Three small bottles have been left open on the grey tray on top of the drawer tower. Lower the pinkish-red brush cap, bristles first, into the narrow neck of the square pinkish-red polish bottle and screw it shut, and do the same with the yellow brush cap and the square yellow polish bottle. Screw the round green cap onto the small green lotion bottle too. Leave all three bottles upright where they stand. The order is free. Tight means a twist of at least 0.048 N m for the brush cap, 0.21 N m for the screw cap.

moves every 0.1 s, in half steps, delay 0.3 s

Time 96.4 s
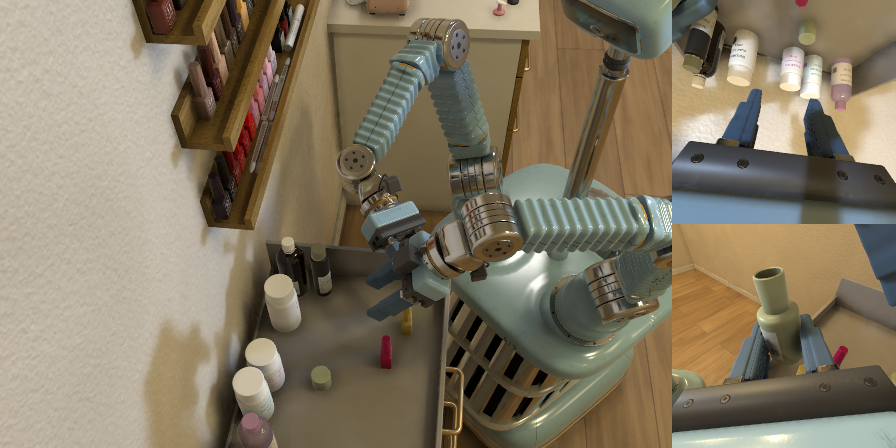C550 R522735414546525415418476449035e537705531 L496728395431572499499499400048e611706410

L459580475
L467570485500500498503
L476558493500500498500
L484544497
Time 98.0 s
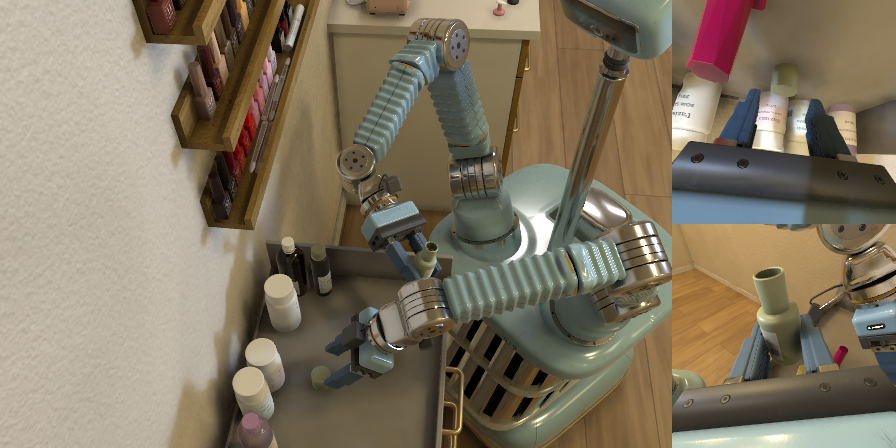C550 R522735414546525415418476449035e537705531 L480759387436577501498500400051e596712404

L482530503
L486518500
L492510502
L498502500
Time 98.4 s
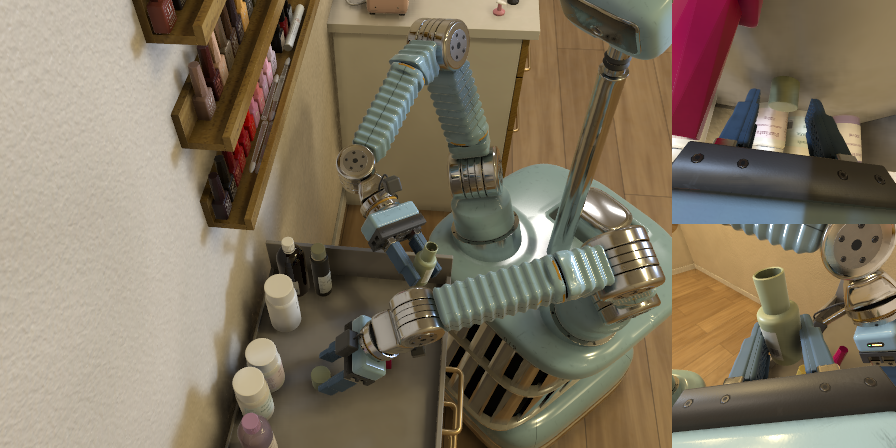C550 R522735414546525415418476449035e537705531 L477766387436577501498500400051e593714403

hold
hold
L502496502500502500460
L502496502500502500460
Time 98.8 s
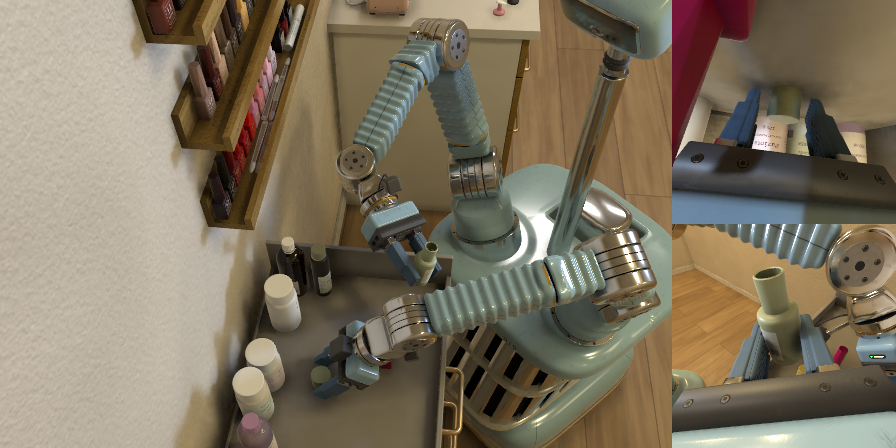C550 R522735414546525415418476449035e537705531 L475769387436577501498500400051e591715403

L500498500500500500460
L500498500500500500490
L502492502500500500490
L504482502500500500490
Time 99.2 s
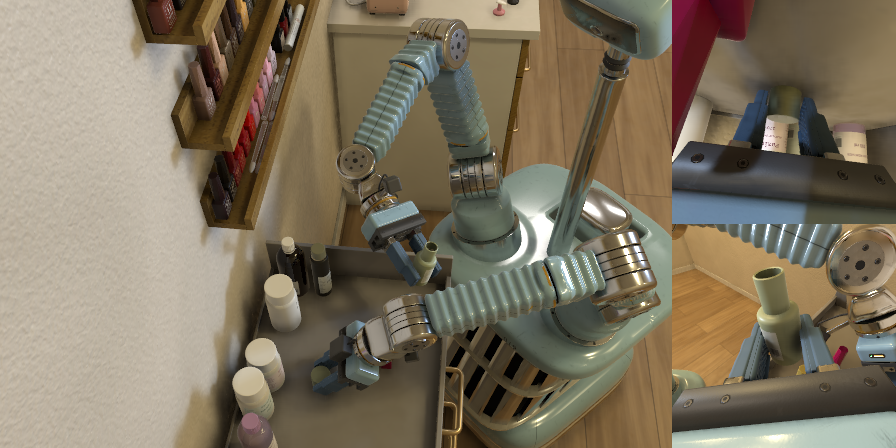C550 R522735414546525415418476449035e537705531 L475769387436577502497500400033e591715402

L510462504500498502500
L516444505
L524424511500498502500
L533410519500496502500
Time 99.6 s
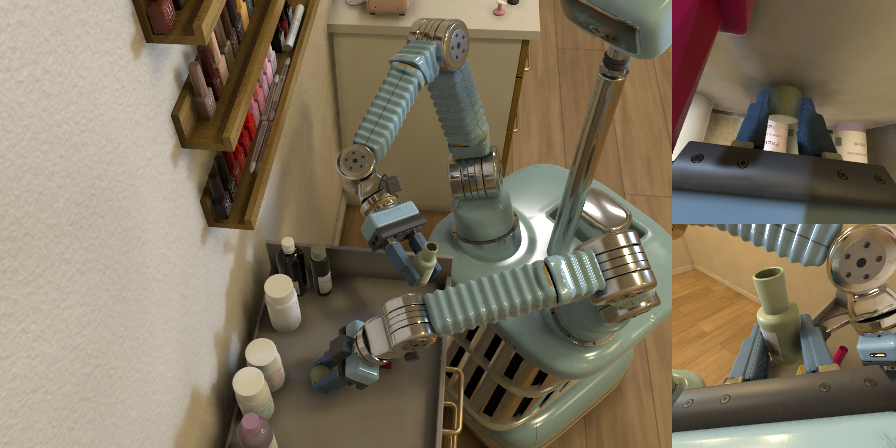C550 R522735414546525415418476449035e537705531 L475767387436577501497500400032e592714403

L541400525498494504500
L545400529498494506500
L547400530498494506500
L549400532500492506500
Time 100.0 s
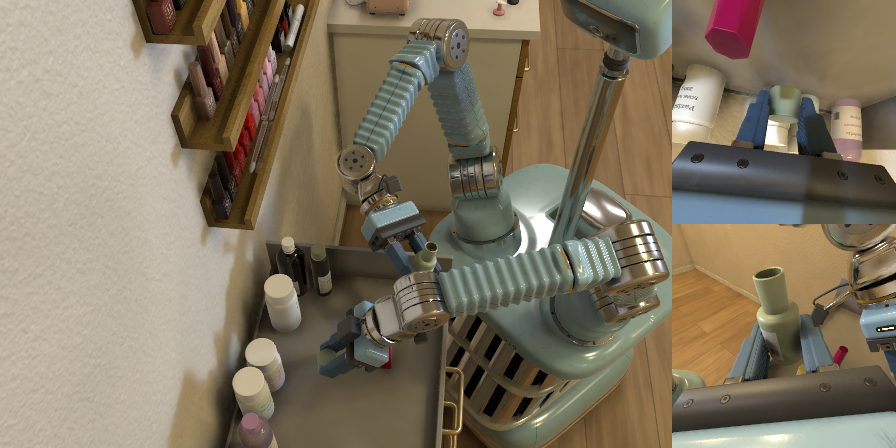C550 R522735414546525415418476449035e537705531 L480754389435576500499500400032e597711405

L549400532500492506500
L549400532498492506500
L549406534498492506500
L555414538500492508500
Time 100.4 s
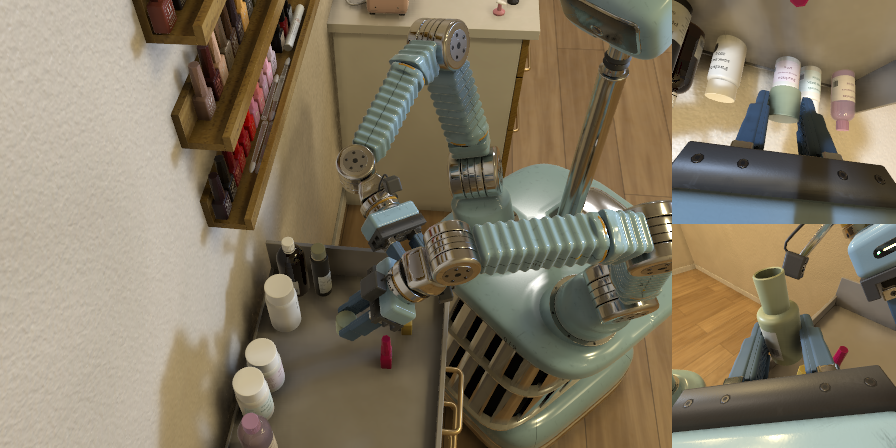C550 R522735414546525415418476449035e537705531 L489734395432573496504499400032e607707410

L563432542500492510500
L572450548498490510500
L578468553498488510500
L582484555498488510500
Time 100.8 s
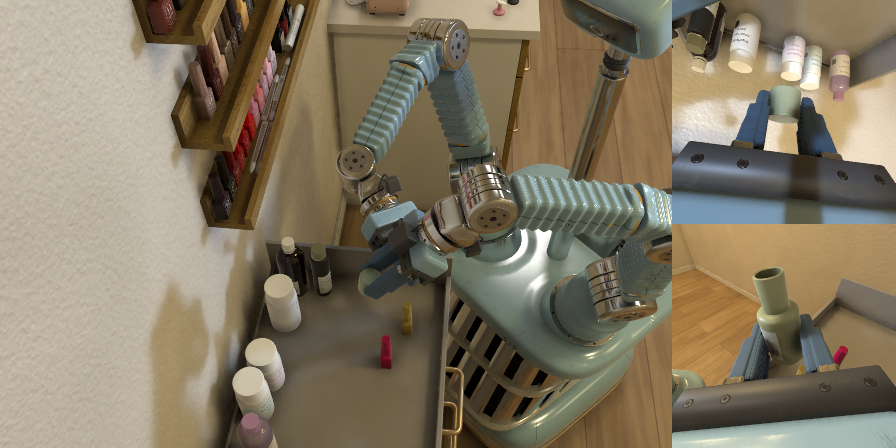C550 R522735414546525415418476449035e537705531 L499715402429569492510499401032e615705414

L578498553500490510500
L563508544500492510500
L541514531500494506500
L523518517500496504500
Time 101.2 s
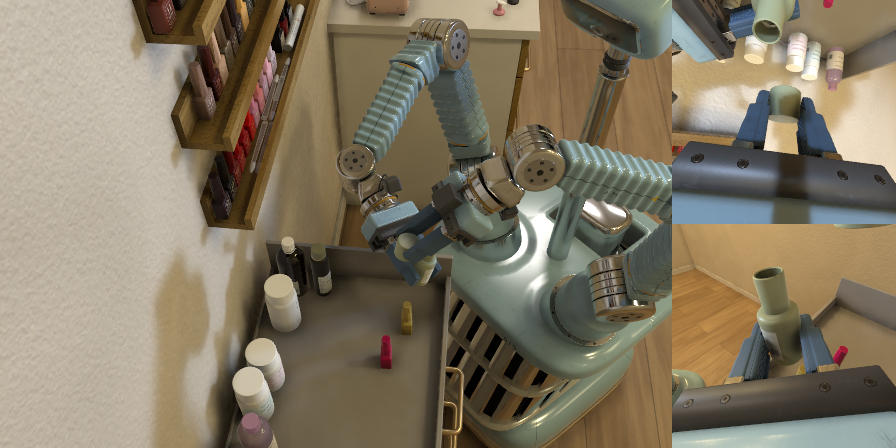C550 R522735414546525415418476449035e537705531 L515708412424563485518499402032e632705416

L510518510
L504514504
L500506502
hold
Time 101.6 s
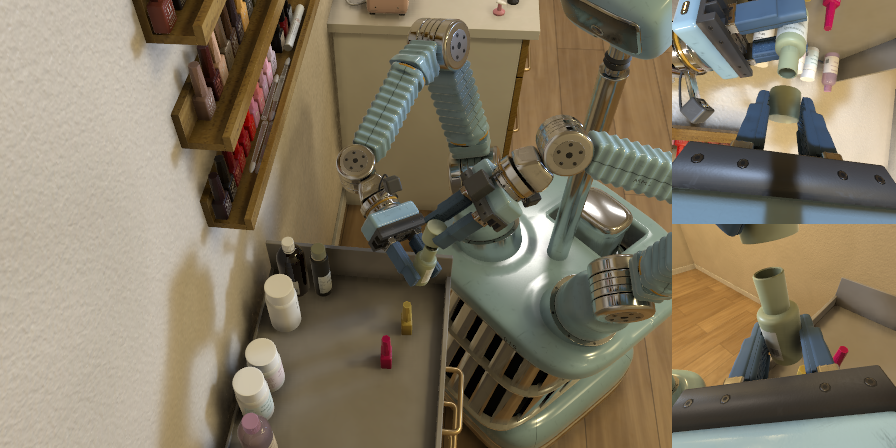C550 R522735414546525415418476449035e537705531 L525712419421559482523500403032e644707417

hold
hold
hold
hold
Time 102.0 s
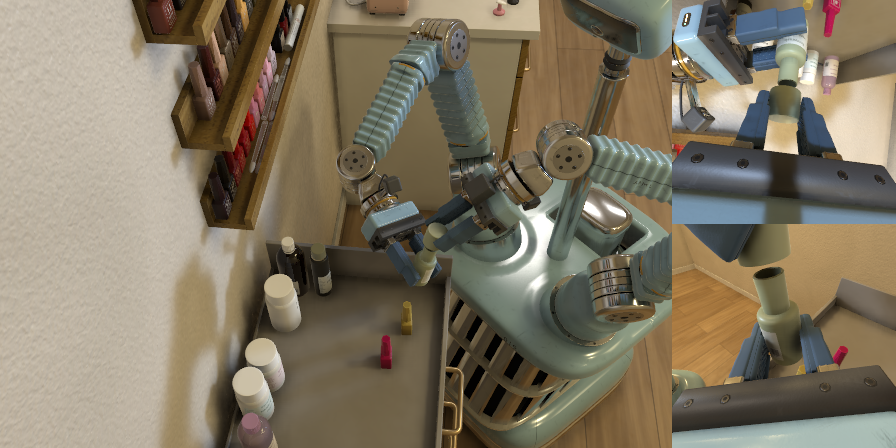C550 R522735414546525415418476449035e537705531 L525713419421559482523500403032e644707417

hold
L500502502
L500504502
L500506500500500502500
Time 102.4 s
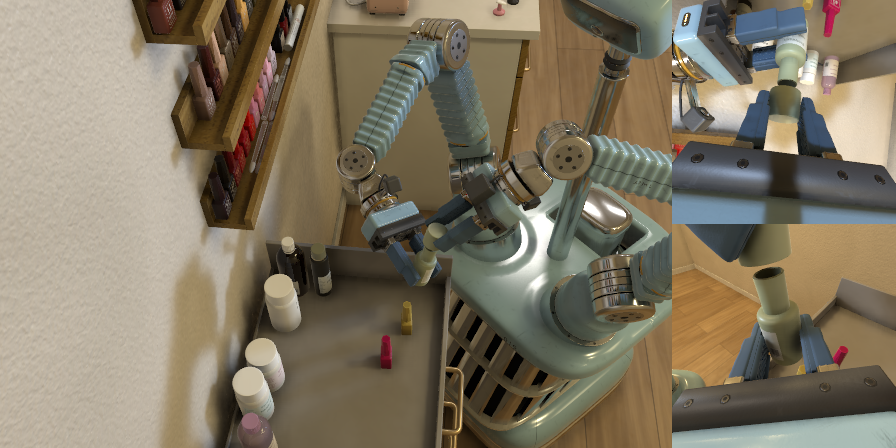C550 R522735414546525415418476449035e537705531 L525713419421559482523500403032e644707417

L500508500
L500510500
L500508500
L500508500
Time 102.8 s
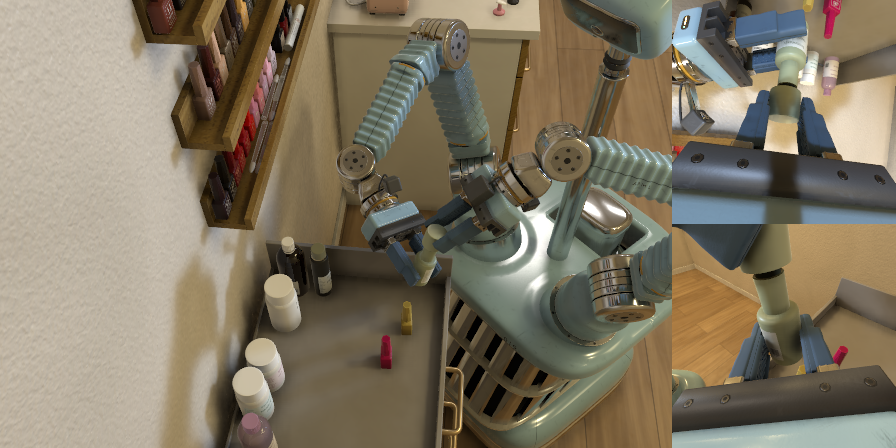C550 R522735414546525415418476449035e537705531 L524715419421559482523500403032e645707417

L498508502
L498508502
L498508500
L500508500
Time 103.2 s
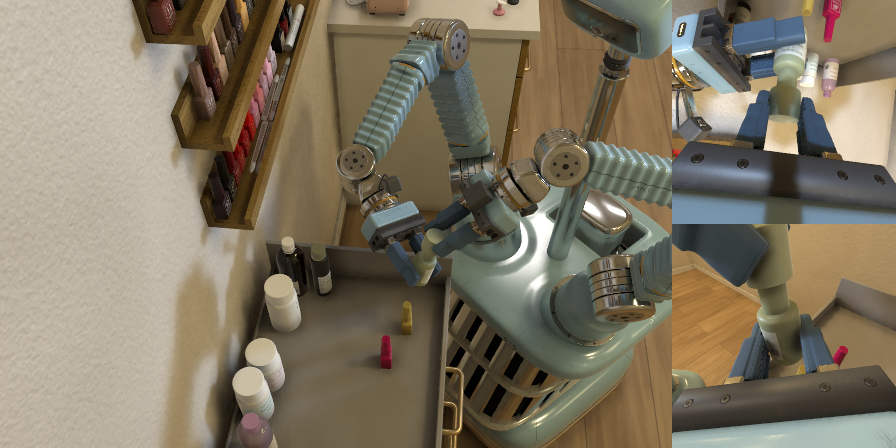C550 R522735414546525415418476449035e537705531 L524717419421559482523501403032e645707417

L500508500
L498508502
L498508500
L500506502
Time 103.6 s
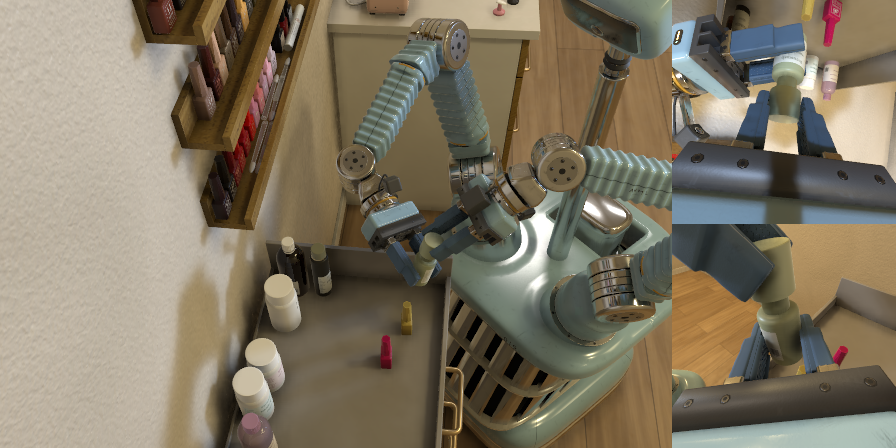C550 R522735414546525415418476449035e537705531 L523719419421559482523501403032e645707417

L502502502
L500500502
hold
hold
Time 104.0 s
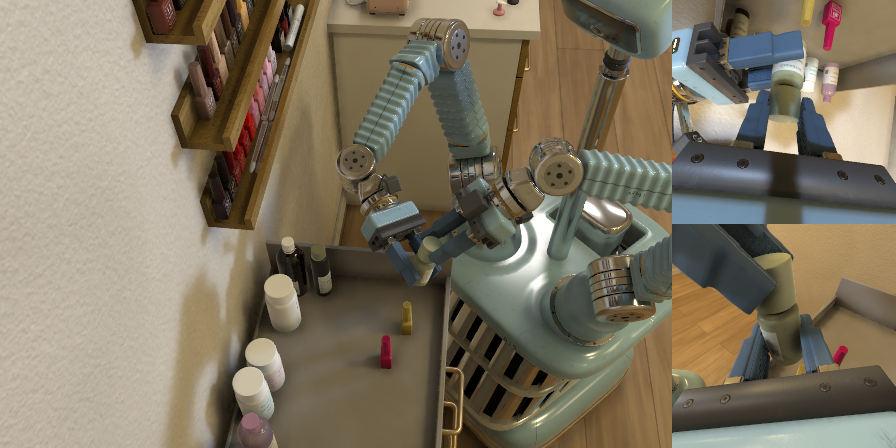C550 R522735414546525415418476449035e537705531 L523721418421558482523500403032e646707417

hold
hold
hold
hold
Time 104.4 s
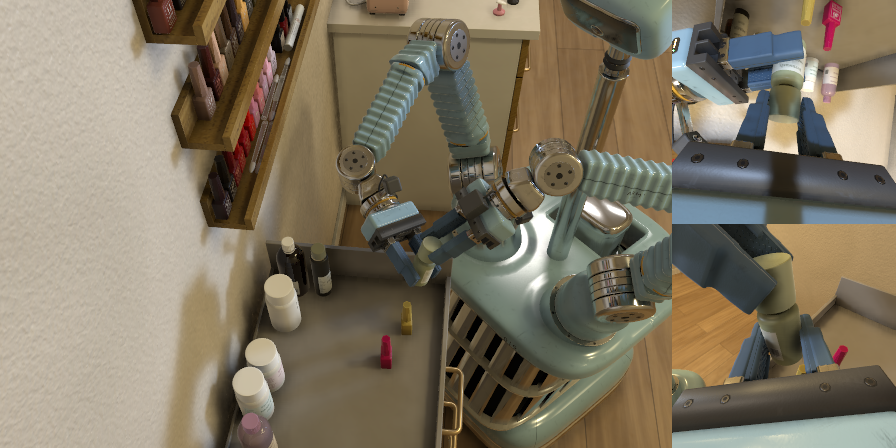C550 R522735414546525415418476449035e537705531 L523721418421558482523501403032e646707417

hold
L500498502498508500500
L500498502496516500500
L500498502494524498500
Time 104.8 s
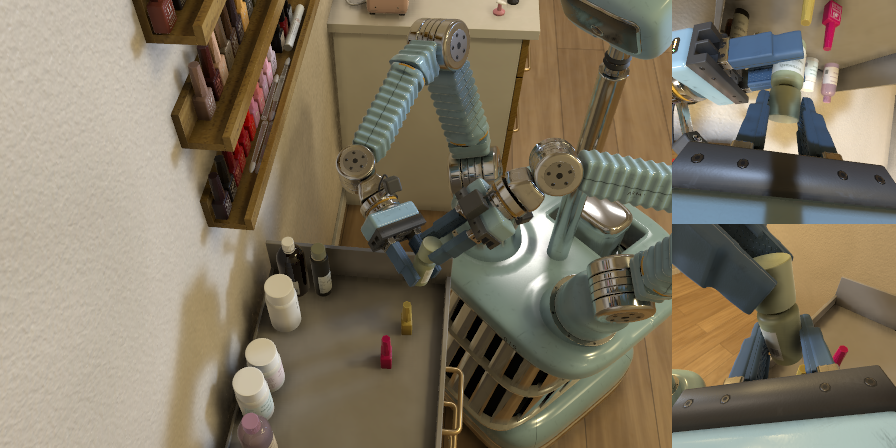C550 R522735414546525415418476449035e537705531 L523721418421558482523500403032e646707417

L500498502492530498500
L500498502492536498500
L500500502492536498500
L500498502492536498500
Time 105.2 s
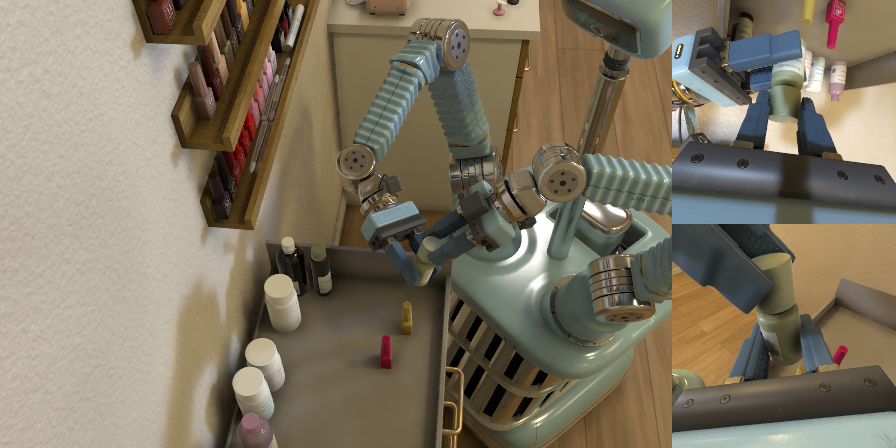C550 R522735414546525415417476449035e537705531 L523721419420558488513498401032e646708416

L500498502492534498500
L500498502492528500500
L500500502494520500515
L500498502498512500500
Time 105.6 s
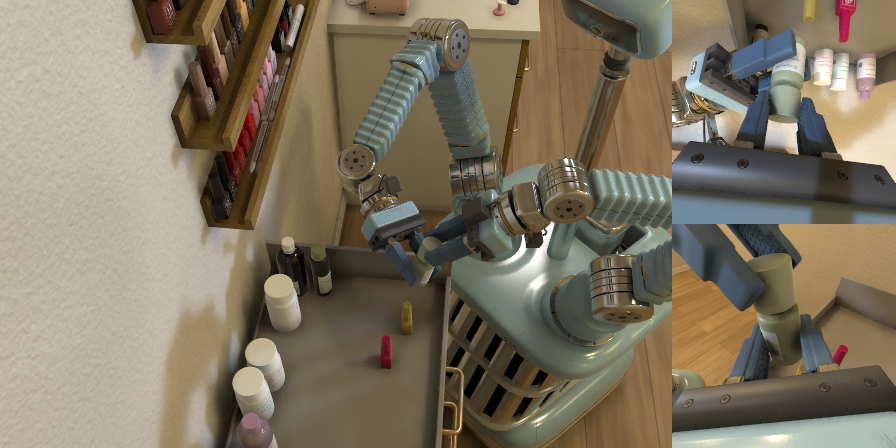C550 R522735414546525415417476449035e537705531 L523721419420559505488492401032e647709414

hold
hold
L502498502500498498500
L502500502500496492500
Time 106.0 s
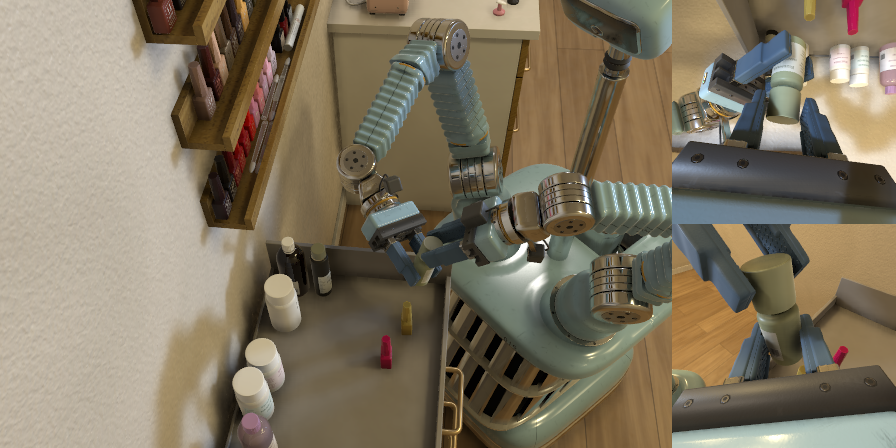C550 R522735414546525415418476449035e537705531 L523722419421560515473488404046e645709413

L502500500499494482500
L500500500499490466500
L500500502496484452500
L500500502494478442500
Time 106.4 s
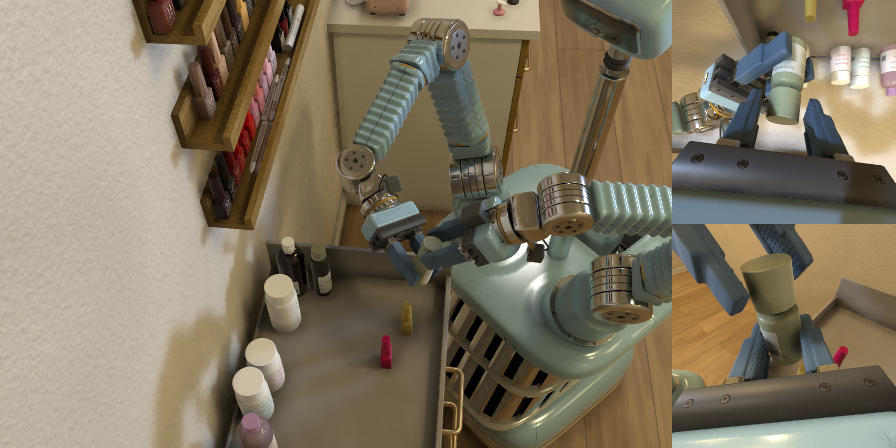C550 R522735414546525415418476449035e537705531 L523722419423562515473489404047e645708413

L502498500494472438500
L502498500500460444500
L502498502506448454500
L504498502515428471500
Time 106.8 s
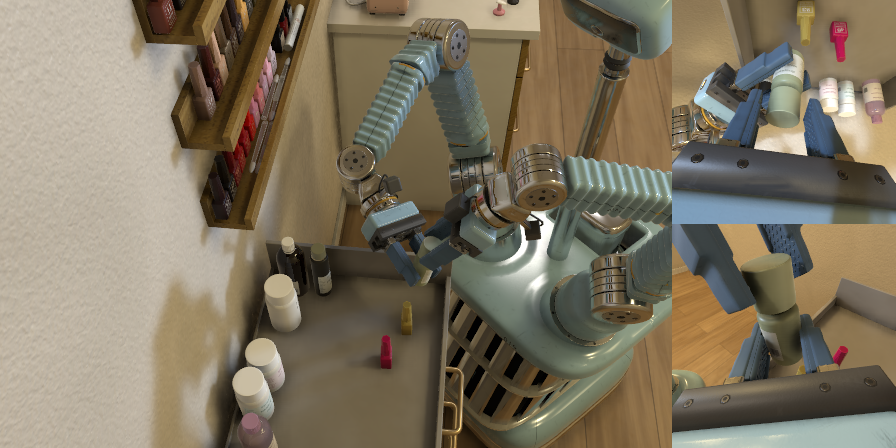C550 R522735414546525415418476449035e537705531 L523722419448585505482495402047e623704417

L502498500520410487500
L504498500524398499500
L502498500526394503500
L502500502528390505500
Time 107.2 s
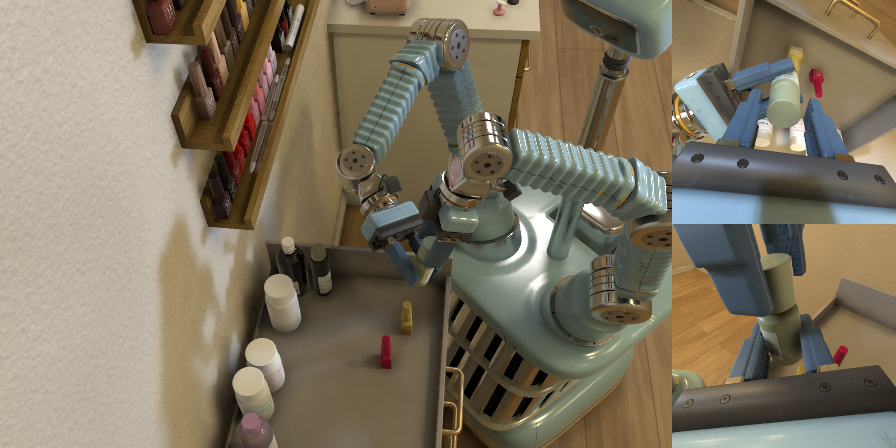C550 R522735414546525415418476449035e537705531 L523722419473596496515500401047e609704420

L500500502526390507500
L502498500526390507500
L502498500526390507500
L502498500528390507500e498498514
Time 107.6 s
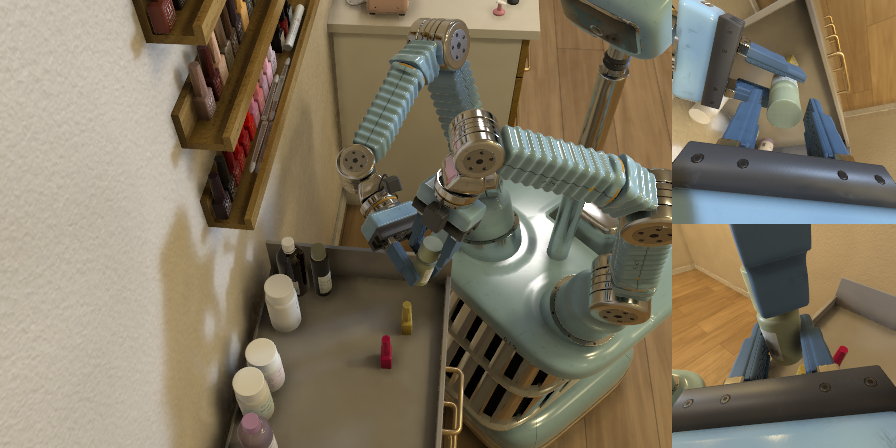C550 R522735414546525415418476449035e537705531 L523723419476597495583517447047e607704422

L502498502528392507500
L502496502526392507500
L500498500526392505500
L500498500526398505500
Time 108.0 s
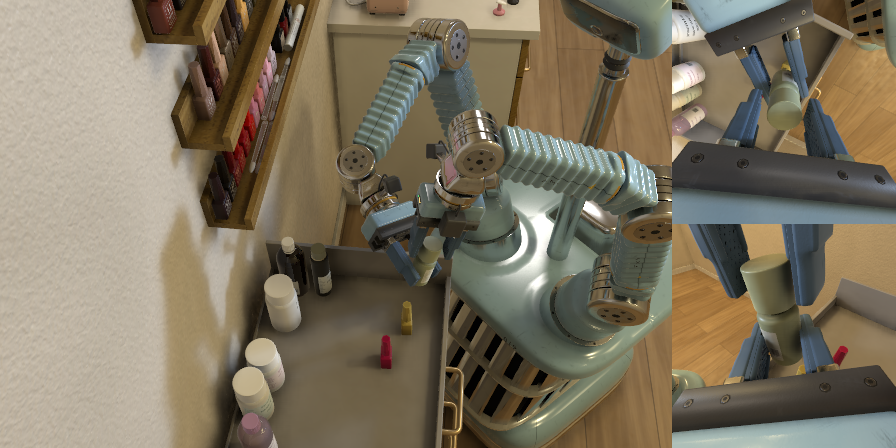C550 R522735414546525415418476449035e537705531 L523723418476597495596524515047e607703423

L502498500522408505500
L504498502516430505500
L502498502510456504460
L502498500506478502460
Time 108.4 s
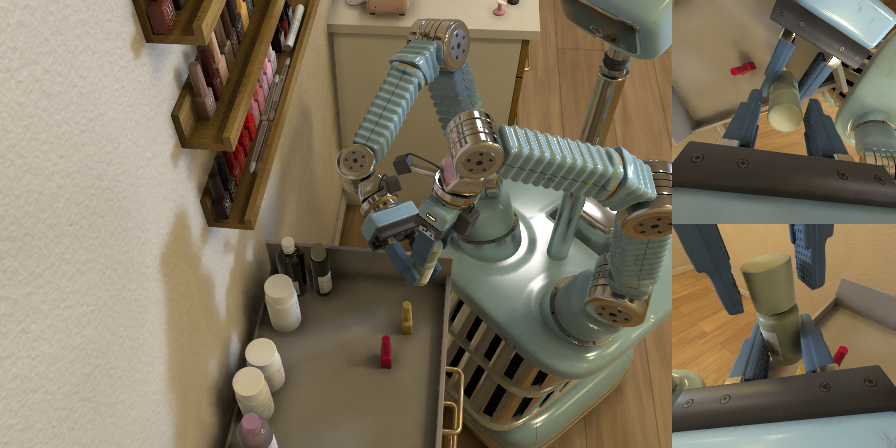C550 R522735414546525415418476449035e537705531 L523723419477597495558518579047e607703425

L502498500502492500460
L502496500500498500467
hold
hold
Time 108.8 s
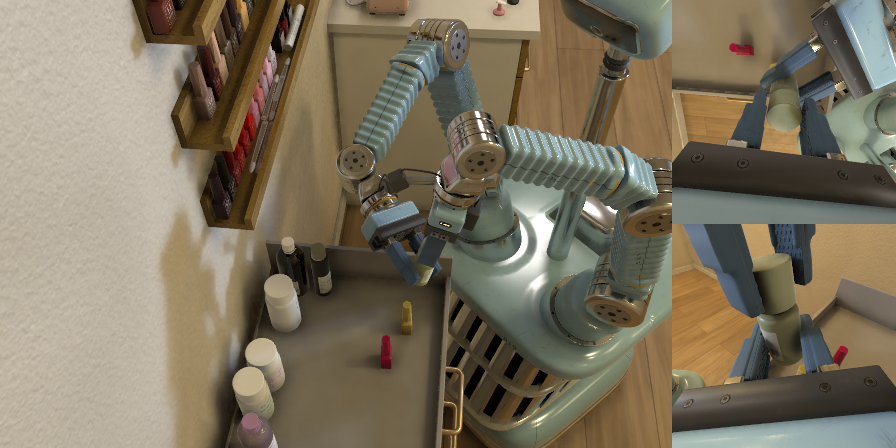C550 R522735414546525415418476449035e537705531 L523723419476597495525511596033e608703426

hold
L502498500498506500500
L502498500490540498500
L502500500480582495500
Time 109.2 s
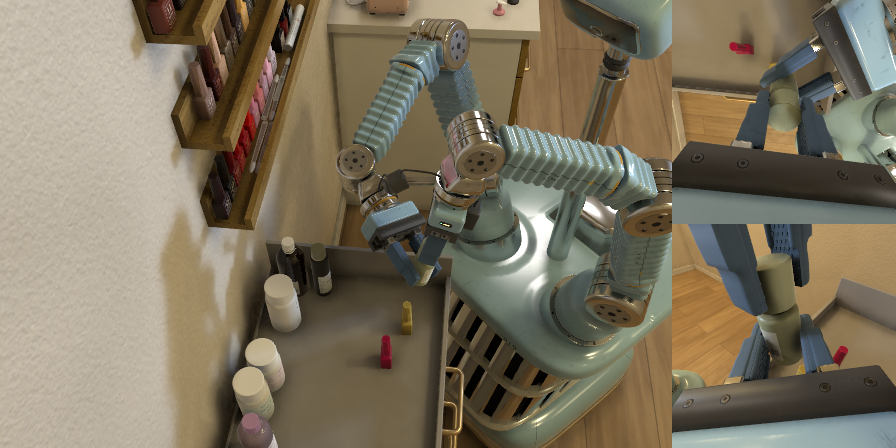C550 R522735414546525415418476449035e537705531 L523723419476597495525511596032e607703426

L502500500474604493500
L502500500474610493500
R502496502 L500500500472612493500
L500500500472612495500
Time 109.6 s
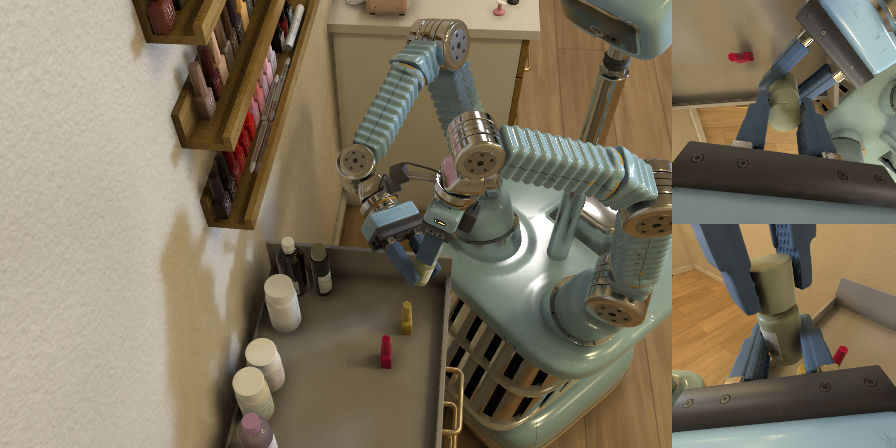C550 R522735414546525415417476449035e537705531 L523723419476597495551517585032e608703425

L500500500472614493500
L502500500472614493500
L500500500472612493500
L500500500472612495500
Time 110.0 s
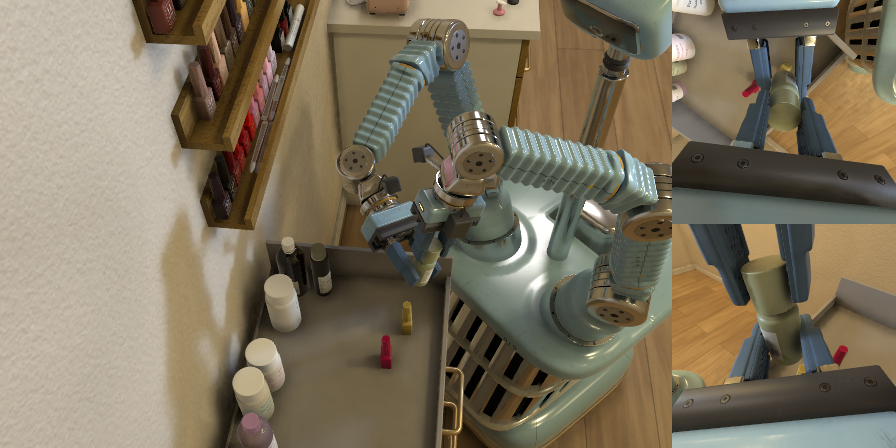C550 R522735414546525415417476449035e537705531 L523723419476597495595524521032e608703424

L500500500472612493500
L502498500472612493500
L500500500472612493500
L500500500472612495500
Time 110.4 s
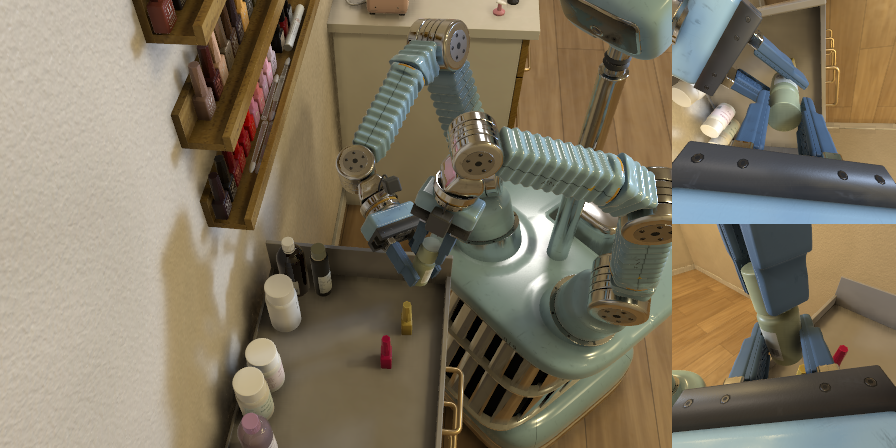C550 R522735414546525415417476449035e537705531 L523724419476597495574515434032e607704422

L500500500472612495500
L500498500472612493500
L500498500472612493500
L500500500472612495500
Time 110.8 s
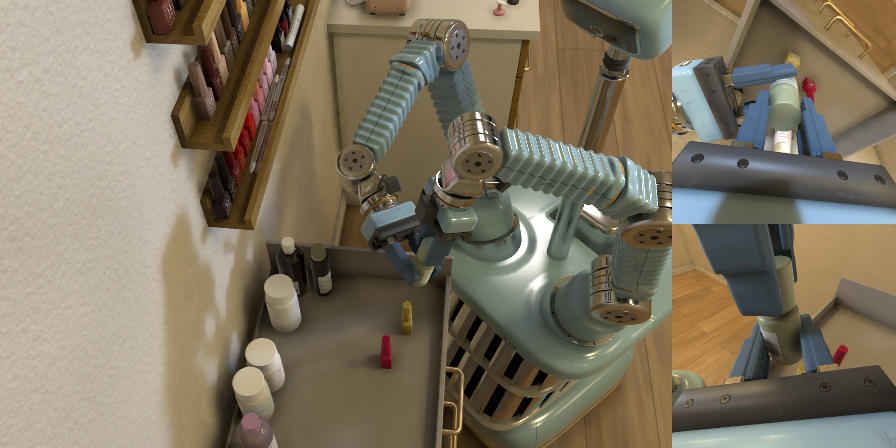C550 R522735414546525415417476449035e537705531 L523724419476597495515498401032e607704421

L500500500472612495500
L502498500472612495500
L500500500472612493500
L500500500472612493500
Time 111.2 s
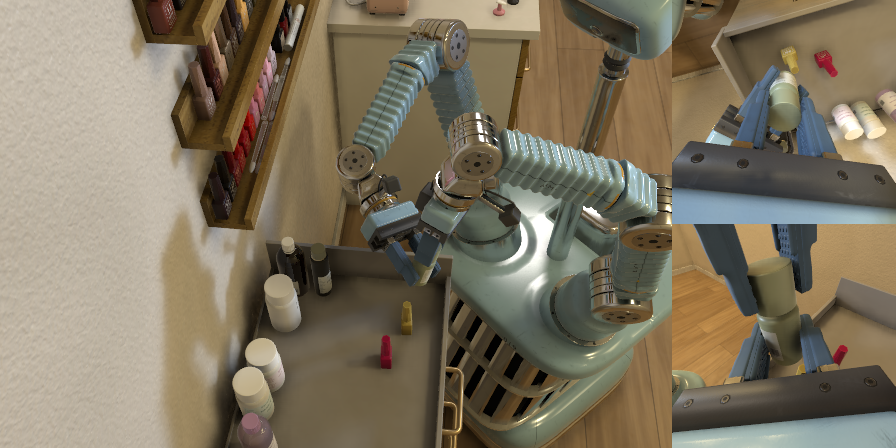C550 R522735414546525415417476449035e537705531 L523724418476597495433480429032e607704419

L500500502472612493500
L502500502472614495500
L502500500472612495500
L500500500474610493500
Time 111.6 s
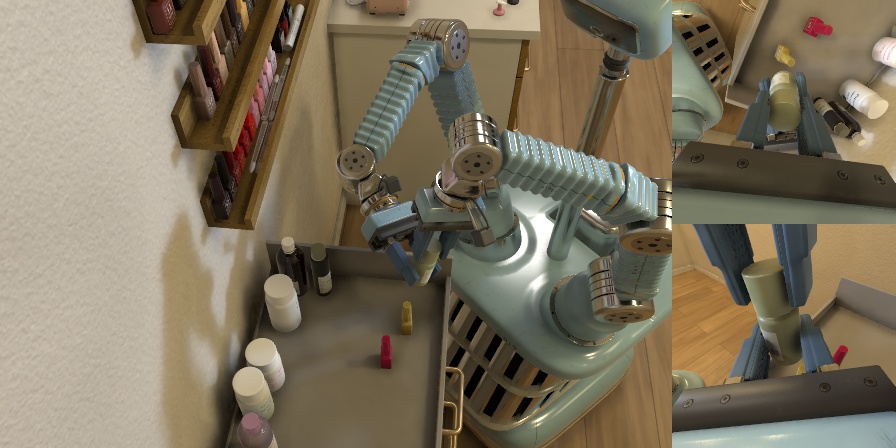C550 R522735414546525415417476449035e537705531 L523724418476597495403476492032e607705418

L500500500480586495500
L500500502486558496500
L502498502490542498500
L502500502490540498500
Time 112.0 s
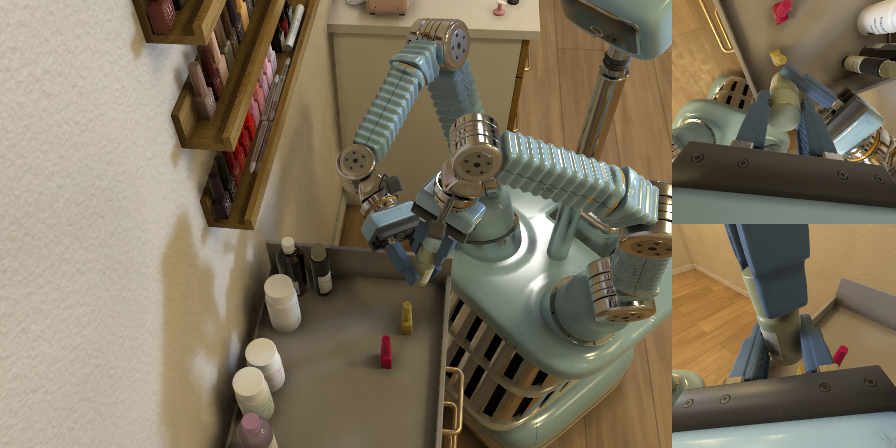C550 R522735414546525415417476449035e537705531 L523724418476597495427485567032e607705417

L500500500490538498500
L500500500490538498500
L500500500492530498500
R502496500500500500500 L502498500500496500500
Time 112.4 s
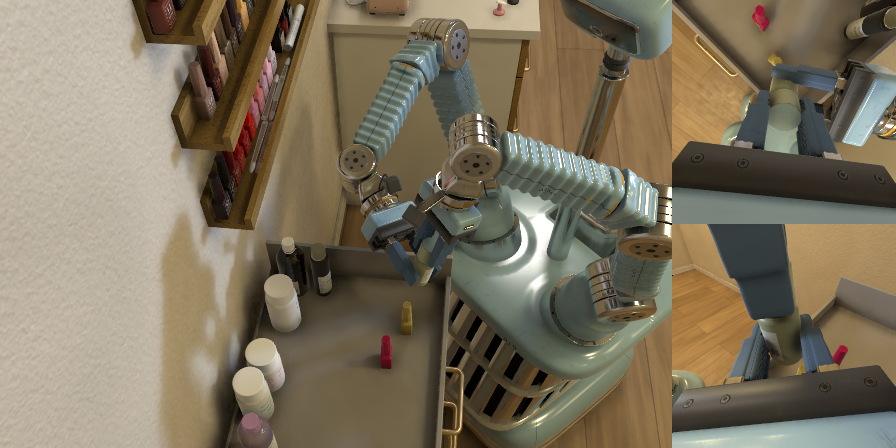C550 R522735414545525414417476449035e537705531 L523724418476597495455493589032e607705416

L502496502
hold
R500498500
hold
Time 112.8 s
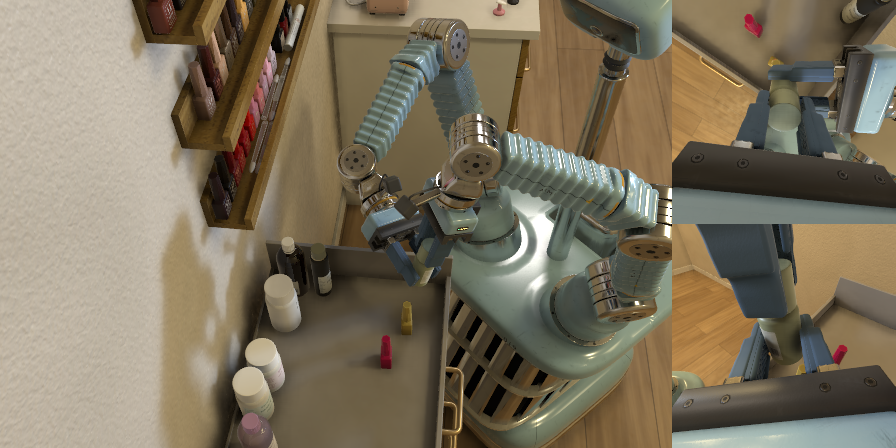C550 R522735414545525414417476449035e537705531 L523724418476597495470498595032e607705416

hold
hold
R502498500
hold
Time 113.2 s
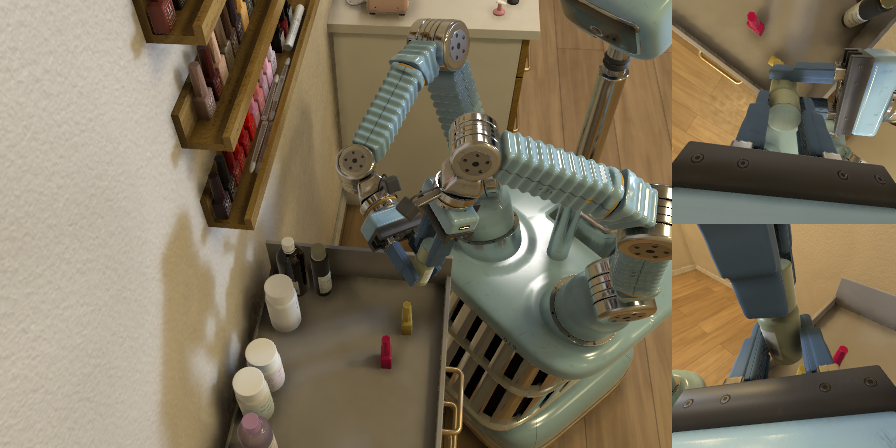C550 R522735415546525415418476449035e537705531 L523724419476597494466497594032e606705416

L502498500502498500515
hold
hold
hold
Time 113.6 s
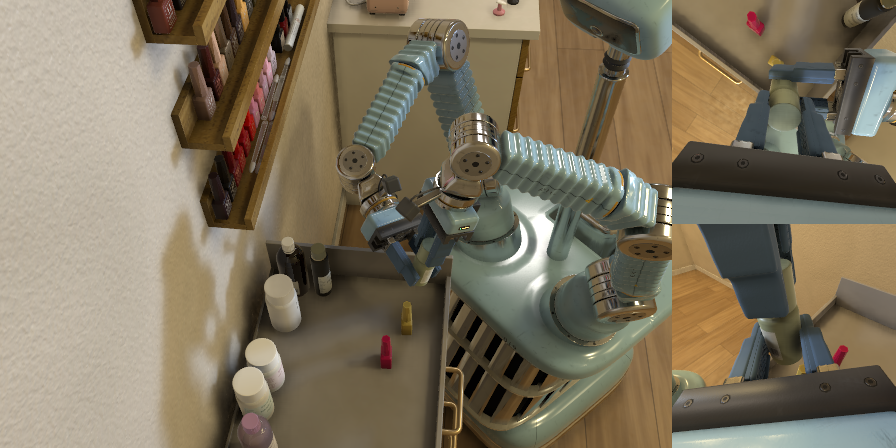C550 R522735415546525415417476449035e537705531 L523724419476597495466497594033e606705416

hold
L502496502502492502500
L502496502504480502500
L502496502510456504500
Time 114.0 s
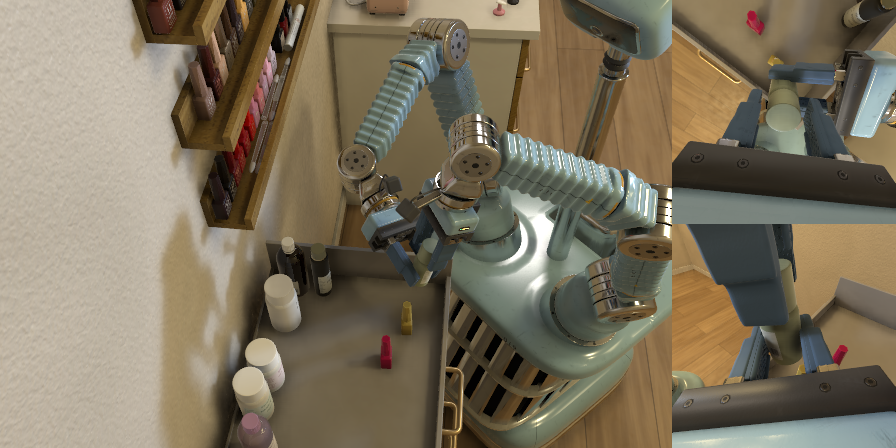C550 R522735414545525414417476450035e537705531 L523724418476597495465496594047e606705416

L502498500516432503500
L502496500522412505500
L502496502524398505500
L502496502526392507500
